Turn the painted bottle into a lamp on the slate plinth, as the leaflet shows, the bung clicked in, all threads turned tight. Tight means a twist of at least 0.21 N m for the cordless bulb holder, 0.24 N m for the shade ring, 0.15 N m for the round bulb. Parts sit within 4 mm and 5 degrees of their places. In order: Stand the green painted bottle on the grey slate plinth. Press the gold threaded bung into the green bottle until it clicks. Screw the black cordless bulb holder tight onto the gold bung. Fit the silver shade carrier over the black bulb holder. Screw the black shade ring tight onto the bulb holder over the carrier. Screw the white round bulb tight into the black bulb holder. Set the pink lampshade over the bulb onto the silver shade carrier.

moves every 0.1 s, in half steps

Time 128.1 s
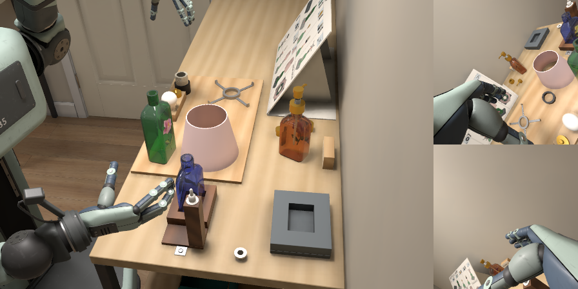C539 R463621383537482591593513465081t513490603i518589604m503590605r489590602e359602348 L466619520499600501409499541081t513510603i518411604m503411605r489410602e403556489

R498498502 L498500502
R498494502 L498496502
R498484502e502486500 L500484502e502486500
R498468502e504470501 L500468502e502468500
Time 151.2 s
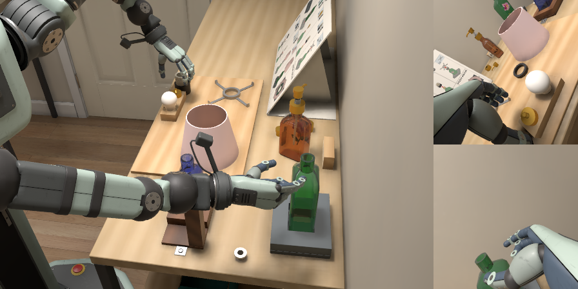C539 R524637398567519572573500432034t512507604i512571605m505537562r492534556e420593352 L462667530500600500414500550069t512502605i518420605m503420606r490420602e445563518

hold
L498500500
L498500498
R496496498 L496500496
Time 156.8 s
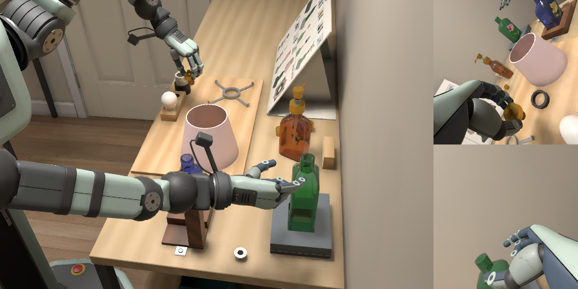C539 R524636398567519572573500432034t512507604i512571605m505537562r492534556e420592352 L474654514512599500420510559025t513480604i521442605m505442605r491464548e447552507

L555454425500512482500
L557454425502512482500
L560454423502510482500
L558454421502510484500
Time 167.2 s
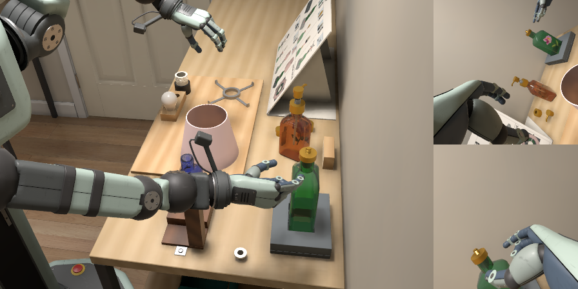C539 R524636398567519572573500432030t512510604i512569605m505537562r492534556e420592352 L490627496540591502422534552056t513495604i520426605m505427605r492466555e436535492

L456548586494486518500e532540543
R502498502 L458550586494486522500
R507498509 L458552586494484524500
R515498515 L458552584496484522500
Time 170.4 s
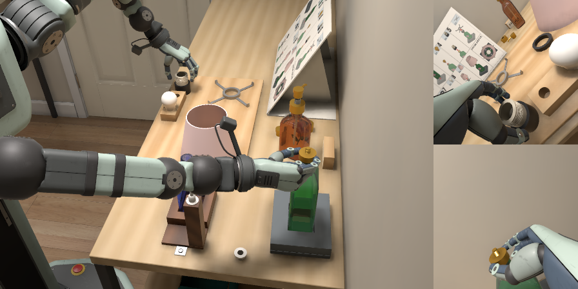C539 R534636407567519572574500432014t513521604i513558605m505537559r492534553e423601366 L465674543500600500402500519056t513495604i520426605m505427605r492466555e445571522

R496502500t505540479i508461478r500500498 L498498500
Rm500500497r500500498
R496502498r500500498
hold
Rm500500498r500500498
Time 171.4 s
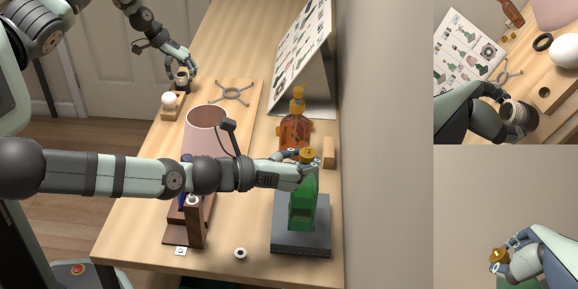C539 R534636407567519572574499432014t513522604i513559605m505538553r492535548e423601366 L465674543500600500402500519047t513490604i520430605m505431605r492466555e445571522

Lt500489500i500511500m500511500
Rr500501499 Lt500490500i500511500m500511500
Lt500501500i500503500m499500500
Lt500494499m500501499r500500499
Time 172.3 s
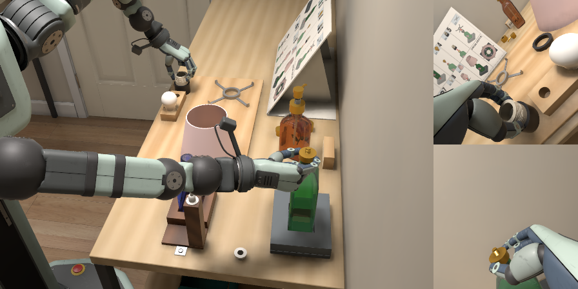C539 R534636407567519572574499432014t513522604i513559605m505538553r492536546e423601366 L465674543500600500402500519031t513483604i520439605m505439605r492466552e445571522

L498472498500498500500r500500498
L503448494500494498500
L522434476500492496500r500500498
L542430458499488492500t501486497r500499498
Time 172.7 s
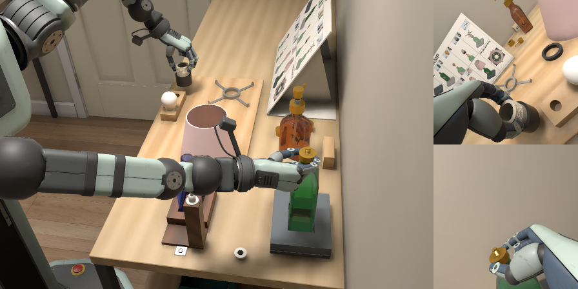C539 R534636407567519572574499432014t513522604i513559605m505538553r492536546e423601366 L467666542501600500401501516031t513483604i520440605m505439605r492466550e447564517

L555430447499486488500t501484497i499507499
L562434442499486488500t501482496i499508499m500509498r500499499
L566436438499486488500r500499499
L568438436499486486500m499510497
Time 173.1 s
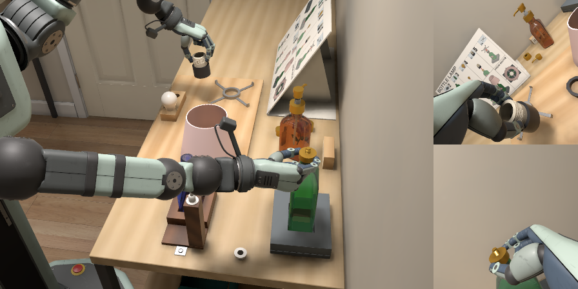C539 R534636407567519572574499432014t513522604i513559605m505538553r492536546e423601366 L483650528511599501401511504031t513483604i520440606m506439606r492465548e449551503

L568438436499488486500r500499499
L566438436497488486500
L569438434497486486500
L569438434497486486500
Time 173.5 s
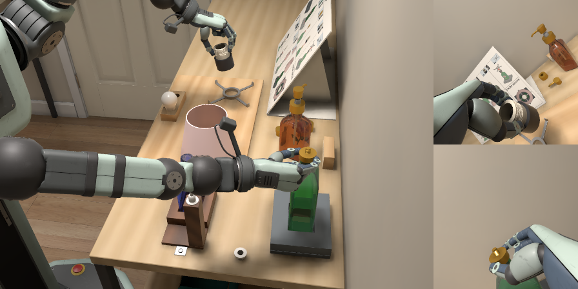C539 R534636407567519572574499432014t513522604i513559605m505538553r492536546e423601366 L496639516520598501402520495031t513483604i520440606m505439605r492464547e450542485

L569438434497486486500
L566438436497486486500
L567440434497486486500
L567440430495486487500
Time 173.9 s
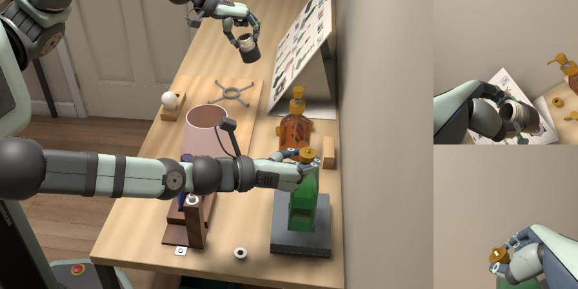C539 R534636407567519572574499432014t513522604i513559605m505538553r492536546e423601366 L514625500531595502406531484031t513483604i520440606m505439605r492464547e447538463

L565442426495486489500
L560446423495486491500
L556450417495484493500
L553454411494484495500
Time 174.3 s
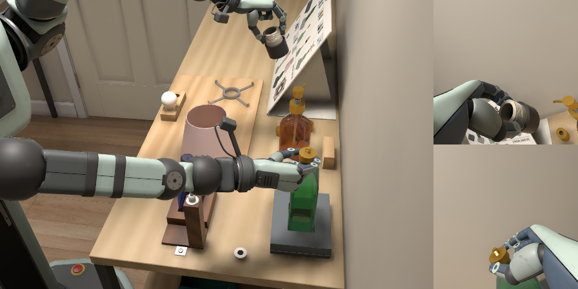C539 R534636407567519572574499432014t513522604i513559605m505538553r492536546e423601366 L526616486536593502410535474031t513483604i520440606m505439605r492464547e442540443

L547460404494484497500e474516433
L539466401494484501500e475502464
L532472397493484505500e477492486
L524478394495484510500e486494497
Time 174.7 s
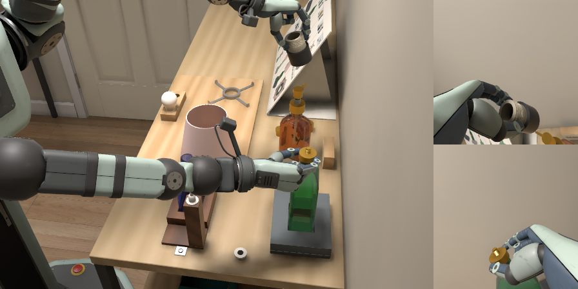C539 R534636407567519572574499432014t513522604i513559605m505538553r492536546e423601367 L536608462533594502413531461031t513483604i520440606m505439605r492464547e436541434

L515486389495486512500e496498500
R496502500500500502500 L505496386495486516500e506504501
L497504387494486520500e515516491
L492510389496486522500e518530476
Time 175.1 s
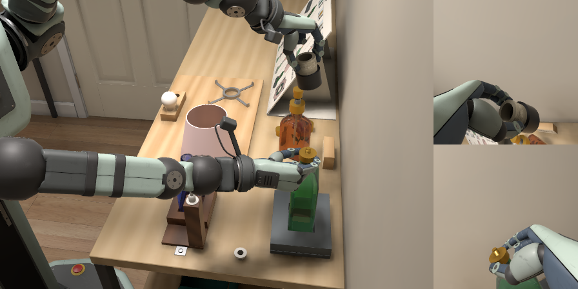C539 R534636407567519572574500432014t513522604i513559605m505538553r492536546e423601367 L537608438521598501415519451031t513483604i520440606m505439605r492464547e436541433

L490512391498486522500e523542464
L490514393498488522500e528552462
L490518399496488520500
L491522409498488518500
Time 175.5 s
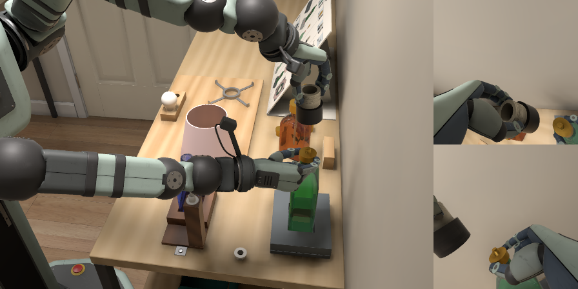C539 R534636407567519572574500432014t513522604i513559605m505538553r492536546e423601367 L535612415506600500418505442031t513483604i520440606m505439605r492464547e440551426

L492530433499488514500
L494536459499492508500
R496502500 L496522484500496504500
L496506496
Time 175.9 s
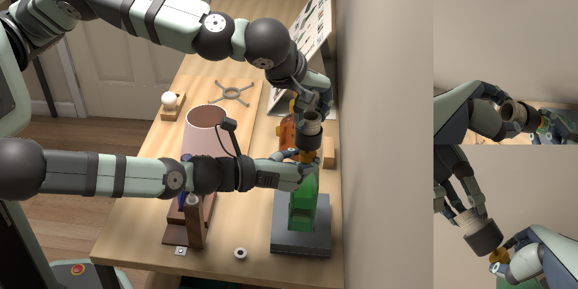C539 R534636407566519572574500432014t513522604i513559605m505538553r492536546e423601367 L534618407500600500421500438031t513483604i520440606m505439605r492464547e445560422

hold
hold
L500508498
L500518498502500498500
L500520500
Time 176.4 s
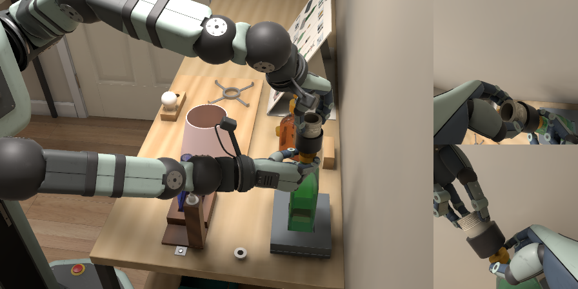C539 R534636407567519572574500432014t513522604i513559605m505538553r492536546e423601367 L535620407500600500421500438031t513483604i520440606m505439605r492464547e446562421

L498512500
L498506500
hold
hold
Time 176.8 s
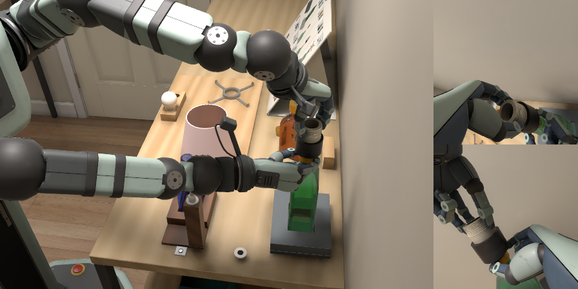C539 R534636407566519572574500432014t513522604i513559605m505538553r492536546e423601367 L535622407500600501421501438031t513483604i520440606m505439605r492464547e446563421

hold
L496500502t501477493i499511497m500512495
L496504502500502500500t501476493i499512497m500513495
L496504500500522500500t501475493
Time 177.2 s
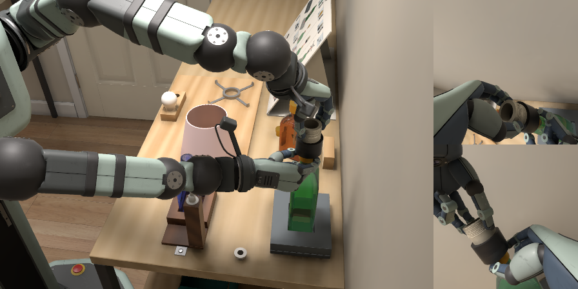C539 R534636407566519572574500432014t513522604i513559605m505538553r492536546e423601367 L535623407500600501421501439030t513483604i520440605m505440605r492464547e446562421

L498500502500546500500
L496500502500572500500
L496500502500590500500
L496500502500600500500
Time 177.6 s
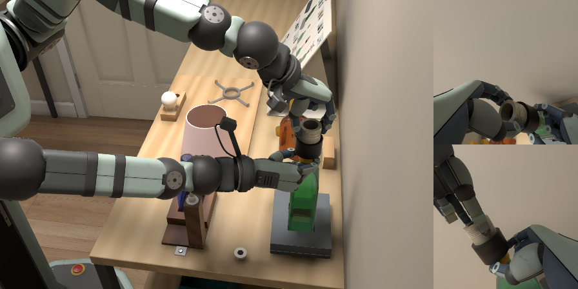C539 R534636407566519572574500432014t513522604i513559605m505538553r492536546e423601367 L535623407501600501402501482030t513483605i520440605m505440605r492464547e443552427

L498500502500602500500
L498500502500602500500
L498500502500602498500
L498500502500602498500
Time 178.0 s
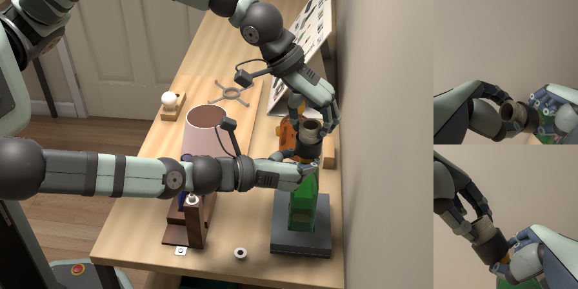C539 R534636407567519572574500432014t513522604i513559605m505538553r492536546e423601367 L535623407501600500415501553030t513483605i520440605m505440605r492464547e450548441

L498500502500600500500
L498500502500590500500
L496500500500578500500
L496500498500570500500e561610552
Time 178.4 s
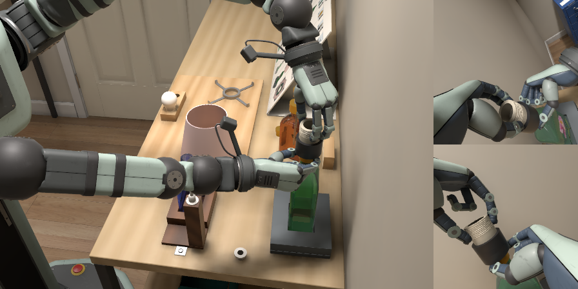C539 R534636407567519572573500432014t513522604i513559605m505538553r492536546e423601366 L535623407501600499460501592030t512483605i520440605m505440605r492464547e465562455

L498500500500560498500
L500500504500550498500
L498500504500530500500
Rt503539479i507460477 L494500503
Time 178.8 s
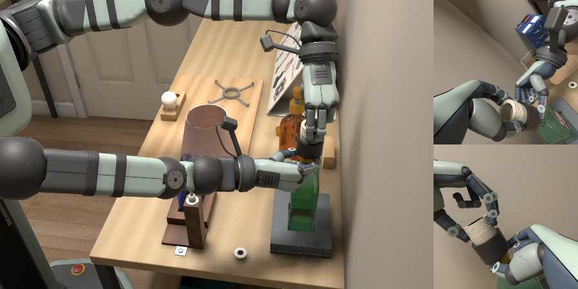C539 R534636407567519572573500432014t513522604i513559605m505538553r492536546e423601367 L536623408501600499502501600030t513483605i520440605m505440605r492464547e472582458

hold
L494500501500500500500
L494500499
Lt499480495i499509498m500510497
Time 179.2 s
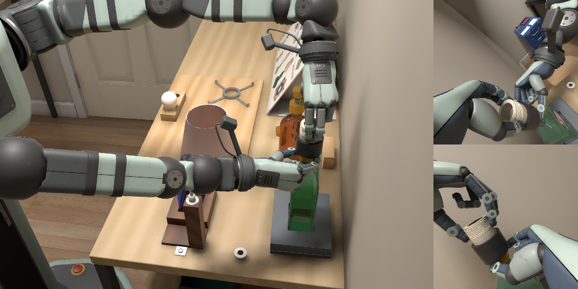C539 R534636408567519572574500432014t513522604i514559605m505538553r492536546e423601367 L535623408501600499503501600030t514483605i520440605m505440605r492464547e472582459

Lt500492499i499504500m500504499
L494500499500496500500t500501500i500499500m500499500
L494500499500494500500
L494500499502492502500t500501500
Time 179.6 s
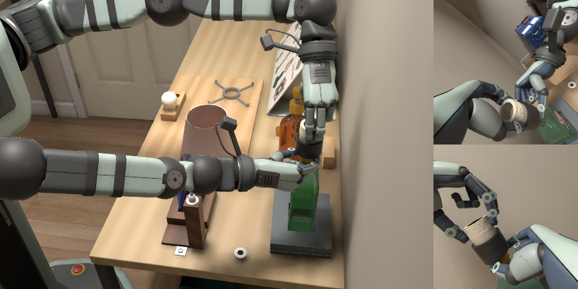C539 R534636408567519572574500432014t513522604i514559605m505538553r492536546e423601367 L535623408501600499501501600034t514484605i520437606m505437605r492464547e472582459

L494502497502480502500i500500499m500500499
L493502493500466500500t500503500i500498500m500498500
L491498493498458500500t499506500i500494500m500494500r500501502
L490496495498448502500t499508500i499491500m500491500r500501504e457402466
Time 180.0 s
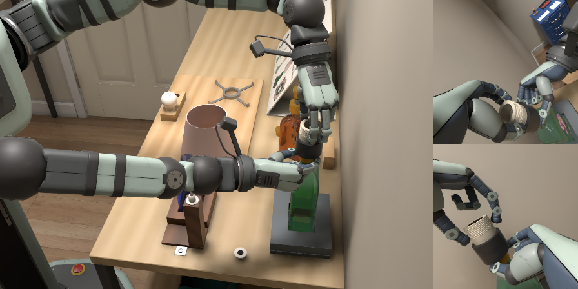C539 R534636407567519572574500432014t513522604i514559605m505538553r492536546e423600366 L535623407501600499476501597042t513488605i520434605m505434605r492465548e469571458

L494498499500438502500m500494500r500501504
L496498504500434500500i500497500r500501505
L498500502500422500500t500501500r500501504
L498500500500404500500r500501503
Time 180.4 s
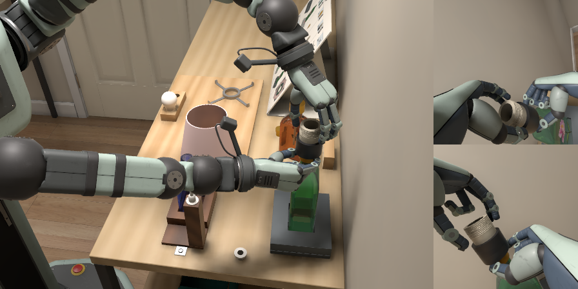C539 R534636407567519572574500432014t513522604i514559605m505538553r492536546e423601366 L535623407501600499429501570051t513493605i520429605m505429605r492466554e456553447

L498500498500390500500r500500502
L496500498500386500500
L498500500500384502500
L498500500500384502500
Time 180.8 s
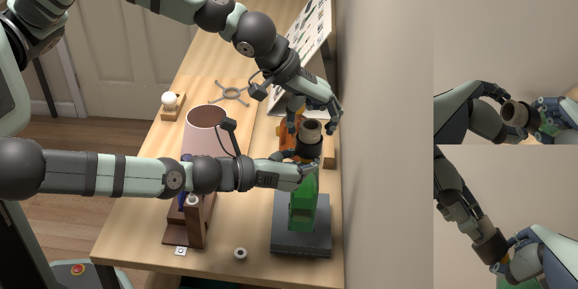C539 R534636407566519572574500432014t513522604i514559605m505538553r492536546e423601367 L535623408501600500400501494051t513493605i520429605m505429605r492466555e444549431

L498502498500386502500
L496502496500388502500
L496502498498398502500
L494502497498416502500e550614483
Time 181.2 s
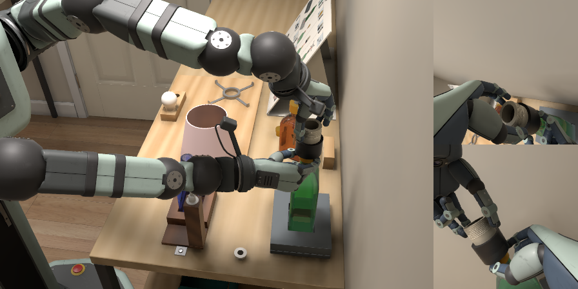C539 R534636407566519572574500432014t513522604i514559605m505538553r492536546e423601367 L535623408501600500427500431051t513493605i520429605m505429605r492466555e448565421

L494502499500442502500
hold
L494500503500494500500
hold
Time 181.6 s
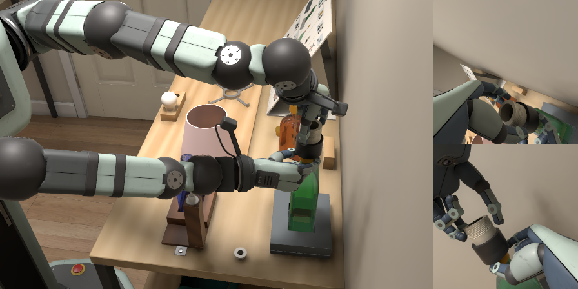C539 R534636407566519572574500432014t513522604i514559605m505538553r492536546e423600366 L535623407500600500447500415051t513493605i520429605m505429605r492466555e453577421

L494498501500500500500
L496500502
hold
hold
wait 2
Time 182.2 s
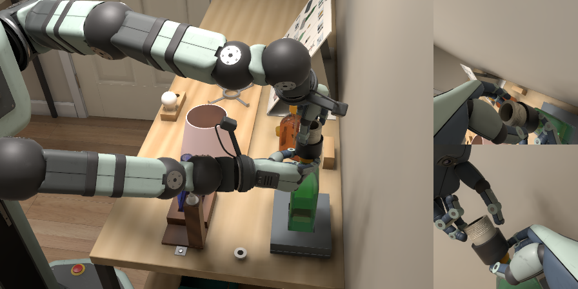C539 R534636407566519572574500432014t513522604i514559605m505538553r492536546e423601367 L535623407500600500448500415051t513493605i520429605m505429605r492466555e453577421

L492500503
hold
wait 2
Li500501500m500501500
L498498502500502500500t500496500i500505500m500505500
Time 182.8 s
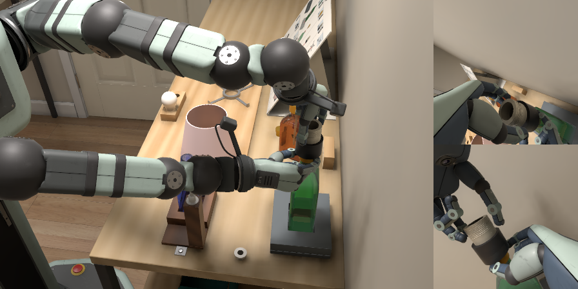C539 R534636407566519572574500432014t513522604i514559605m505538553r492536546e423601367 L535623407500600500447500415051t513493605i520429605m505429605r492466555e452576420

L498498502500504500500t500493500i500508500m500508500
Rt505539479 Lt500490500i500510500m500510500
L496498502500502500500t500489500i500511500m500511500
L496498502500508500500t500489500m500510500
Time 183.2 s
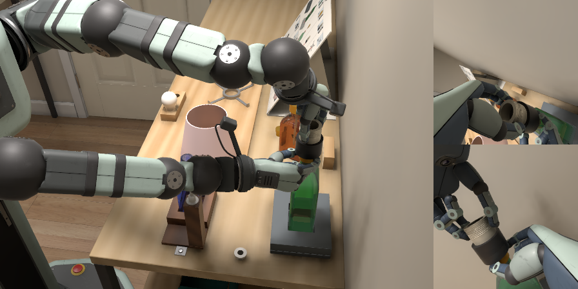C539 R534636407567519572574500432014t513522604i514559605m505538553r492536546e423601367 L535623407500600500446500416033t513485605i520439606m505439606r492466555e452576421

L496498502500528500500t500497499i499502499m500502499
L496500502500552500500t500487496i499505498m500504497r500500498
L496500500500580498500t501477493i498509497m500508496
L496498500500600498500t501475492i499511497m500510496r500500498e465414527
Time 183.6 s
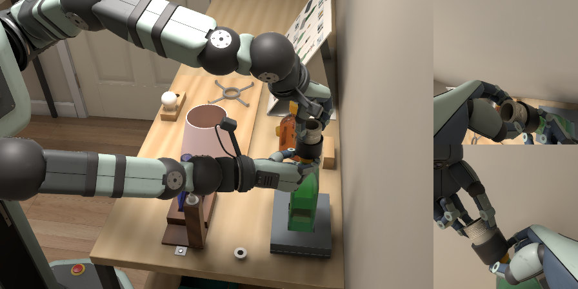C539 R534636407566519572574500432014t514522604i514559605m505538553r492536546e423601367 L535623408500600500419500441031t514484604i520440605m505440605r492466554e446561422

L494498501500610500500t500475493i499512497m500511496r500500498
L494498501500612500500i499513497r500500498
L496498500500614500500m500512496r500500498
L498498500500614500500r500500498
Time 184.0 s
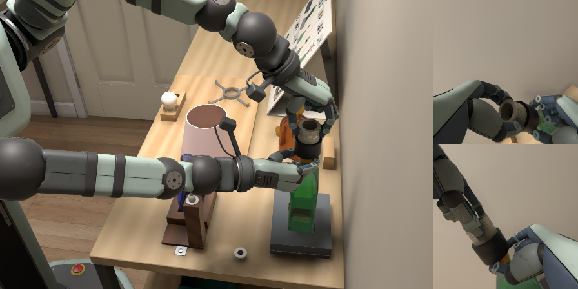C539 R534636407567519572574500432014t514521604i514558605m505538553r492536546e423601366 L534623407500600500402500518030t514483604i520440605m505440605r492466552e445549432

L498498500500614500500
L496498500500614500500t501477493r500500498
L496498500500602500500t501479495i498511498m500511497r500499498
L494498499500586500500t501484496i499509498m500509497r500499498
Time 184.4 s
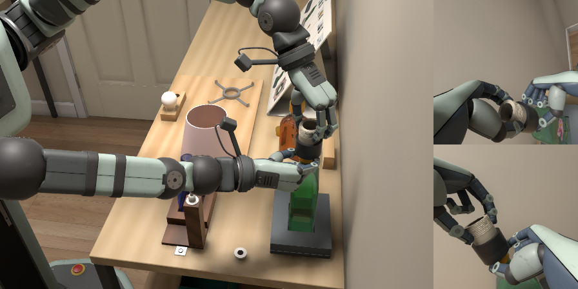C539 R534636407567519572573500432014t514521604i514558605m505538553r492536546e423600366 L535624407500600500445500583030t513483604i520440605m505440605r492466549e459555448

L492498497500578500500r500499498e570598569
L494498497500568498500e559614552
L498498502500556498500t502481496r500499499e544614526
L496498504500540500500
